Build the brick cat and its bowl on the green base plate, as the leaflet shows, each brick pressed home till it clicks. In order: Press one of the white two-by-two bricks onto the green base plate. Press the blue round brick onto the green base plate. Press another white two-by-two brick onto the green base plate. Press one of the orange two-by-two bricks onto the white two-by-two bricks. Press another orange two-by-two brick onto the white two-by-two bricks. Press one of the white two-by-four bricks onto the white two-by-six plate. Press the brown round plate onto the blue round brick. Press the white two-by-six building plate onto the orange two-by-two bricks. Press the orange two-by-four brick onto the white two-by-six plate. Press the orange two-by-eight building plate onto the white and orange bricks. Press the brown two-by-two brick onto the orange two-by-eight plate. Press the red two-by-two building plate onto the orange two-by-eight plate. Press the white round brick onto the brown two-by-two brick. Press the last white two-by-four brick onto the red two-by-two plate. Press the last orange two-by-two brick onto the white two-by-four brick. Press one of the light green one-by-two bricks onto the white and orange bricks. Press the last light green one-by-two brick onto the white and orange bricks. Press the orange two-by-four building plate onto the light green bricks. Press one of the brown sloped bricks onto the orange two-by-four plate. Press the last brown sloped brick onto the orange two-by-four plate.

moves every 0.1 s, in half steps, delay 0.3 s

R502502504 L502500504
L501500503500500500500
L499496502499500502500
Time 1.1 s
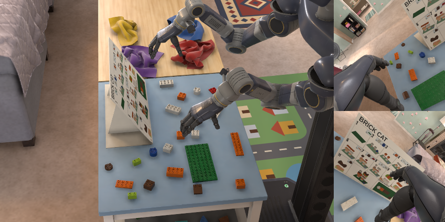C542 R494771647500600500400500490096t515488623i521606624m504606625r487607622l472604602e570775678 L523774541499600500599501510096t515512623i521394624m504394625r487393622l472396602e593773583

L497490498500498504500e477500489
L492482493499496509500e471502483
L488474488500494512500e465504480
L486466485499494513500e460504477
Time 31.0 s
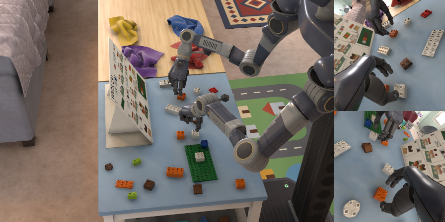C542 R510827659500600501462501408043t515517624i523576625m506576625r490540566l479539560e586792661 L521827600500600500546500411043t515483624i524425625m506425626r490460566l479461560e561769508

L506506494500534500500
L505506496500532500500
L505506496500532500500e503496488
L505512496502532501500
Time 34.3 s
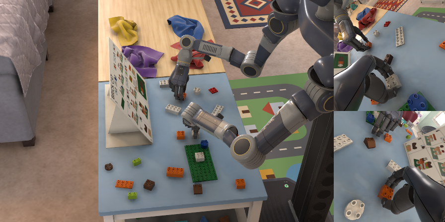C542 R511833658500600500462500408026t515526624i523567625m506567625r490540563l479539557e587792659 L523834596500600501494501400026t515475624i524434625m506434625r490460563l479461557e559768510

Ri499486496r500501497l500500498 L507482448500444500500
R502500501 L507496448500442500500
Rl500501498 L507500448498440499500t502473491r500499498l500499498
Rr499501498 L507502448498440499500
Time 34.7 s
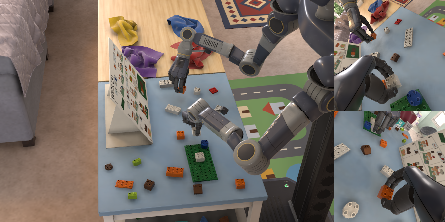C542 R511824658500600500461500408026t515526624i523566625m506566625r490540560l479540554e586792661 L523824590500600500517500402026t516475624i523434625m507434625r490460559l479460554e562765499

L507502448500442500500
L505502447498442499500r499499499l500499499
Rr500502499l500501499 L505502447498442499500
L505502447498442499500e577534492
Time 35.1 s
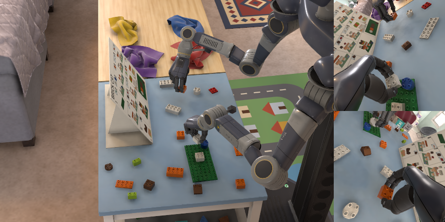C542 R511823658500600500461500408026t515526624i524566625m506566625r490541557l479540552e586792661 L525823577500600500559500419026t516475624i523434625m507434625r491459557l479460552e576772490

L505502447498442499500r500498499e570530499
L505504447497442498500e566528506
L507506448497442498500e561524510
L506510450498444499500e556520512
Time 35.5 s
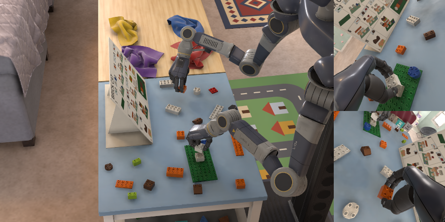C542 R511823658500600500461500408026t515526624i524566625m506566625r490543556l478541551e586792661 L526823565500600501588501453026t516475624i523434625m507434625r490459556l478459551e592782490

L504518454498448499500e549516512
L503526467497462498500
L502532485497482498500
L501526498498494499500
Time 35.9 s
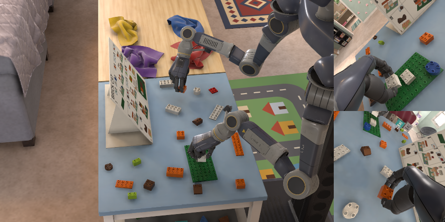C542 R511823658500600500462500408026t515526624i524566625m506566625r490543556l478541551e586792661 L527824551500600501600500501026t516475624i523434625m507434625r490457556l478458551e605790496

L499512502
L501504503
hold
hold
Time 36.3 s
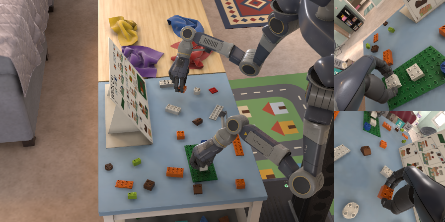C542 R511823658500600500461500408026t515526624i524566625m506566625r490543556l478541551e586792661 L527829547500600500599500514026t516475624i523434625m507434625r490457556l478459551e607791498

hold
hold
L497498505
hold
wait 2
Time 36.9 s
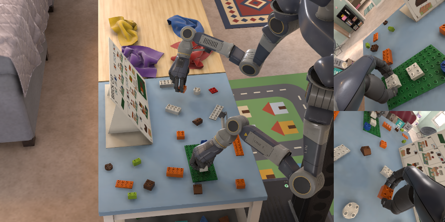C542 R511823658500600500462500408026t515526624i524566625m506566625r490543556l478541551e586792661 L528830547500600500599500514026t516475624i523434625m507434625r490457556l478458551e607791498

L501508503499502502500
L502516501499504502500
L500516500
L499510502500502500500
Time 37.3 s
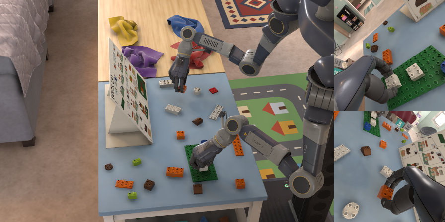C542 R511823658500600500462500408026t515526624i524566625m506566625r490543556l478541551e586792661 L528830547500600500599500514026t516475624i523434625m507434625r490457556l478458551e608791498

L498506503
hold
hold
hold
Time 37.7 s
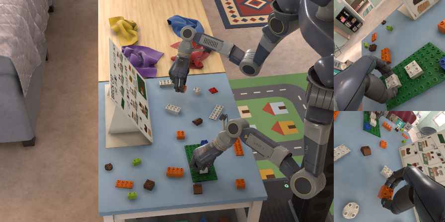C542 R511823658500600500462500408026t515526624i524566625m506566625r490543556l478541551e586792661 L528832547500600500599500512026t515475624i523434625m507434625r490457556l478459551e608790497

L499504502500498500500
L499508502
L499514502
L499518502
L499520502
hold
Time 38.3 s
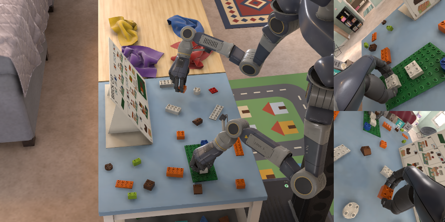C542 R511823658500600500461500408026t515526624i524566625m506566625r490543556l478541551e586792661 L528832547500600500599500513026t515475624i523434625m507434625r490457556l478459551e609790497

hold
R500484493500502500500 L499510502t501485497i499507498m499507498
R503464479500508500500 L499506502t500499500i500501500m500501500
R508468447500518500500 L499504502t500501500i500498500m500499500
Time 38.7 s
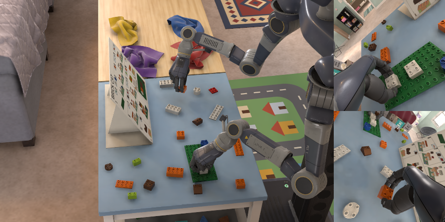C542 R511823658500600500461500408026t515526624i524566625m506566625r490543556l478541551e585791661 L528833547499600500599501513026t515475624i523434625m507435625r490457556l478459551e609790497

R514480413500528500500 L501502503t500502500i500497500m500497500
R518492397500532500500 L501498503t500503500i500496500m500496500
R518500397498532499500 L499492502t500507500i500491500m500491500r500501502l500501501
R518502397498532499500 L497474501t500505500i500493500r500503503l500502505
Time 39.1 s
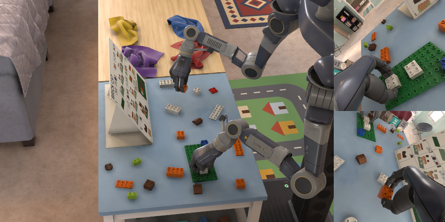C542 R512817649500600500452500412026t515526624i524566625m506566625r490543556l478541551e587793658 L528833547500600500599500513030t515478624i524433625m506433625r490457556l478459551e609791497

R518504397499534502500 L495454497t500502500r500502506l500501504
R517504396499534502500 L489434480r500501504l501502504
R517504396500532500500 L483420462l501501504
R518504397500532500500 L480418451500502500500r500500502l501501504
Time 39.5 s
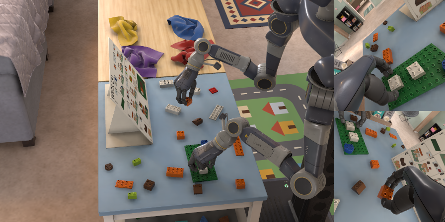C542 R516816625500600500432500427026t515526624i524566625m506566625r490543556l478541551e598798644 L528829546500600500599500513043t515483624i524425625m506425625r490459558l478460553e608790497

R518504397498534499500 L476420446500504500500r500500502l500499503e486464448
R518506397498534499500 L475420444r500500502l500500502e486460445
R518506397499534502500 L477420445r500500502l500500501e492460451
R517506399499534502500 L479426448500502500500r500500502e496462456
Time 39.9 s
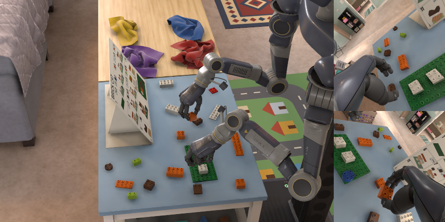C542 R520817598500600500414500449026t515526624i524566625m506566625r490543556l478541551e607799638 L523810535500600500599500512043t515482624i524424625m506424625r490459563l479461559e602785489

R518510402498532499500 L482436452r500500502
R516520410498530499500e384482492 L486452464
R513530422500526500500e396478476 L492470479
R507534456500518500500 L495486493
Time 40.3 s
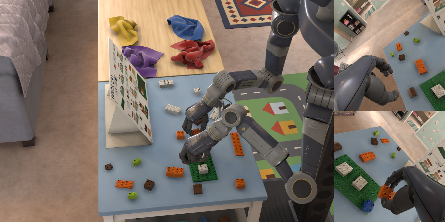C542 R524818575500600500404500472026t515526624i524566625m506566625r490543556l478541551e596798640 L518793522500600500599500510043t515482624i524424625m506424625r490460565l478461560e596776481

R506534485
R503522502
hold
hold
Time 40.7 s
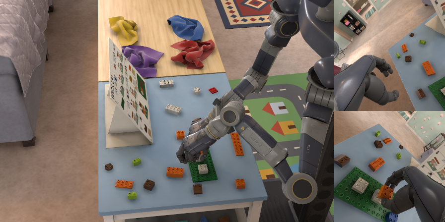C542 R525824563500600501401500486026t515526624i524566625m506566625r490543556l478541551e586796638 L517789519500600500599500510043t515482624i524424625m506424625r490460566l478461560e594774479

hold
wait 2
L502500504
hold
L503502502
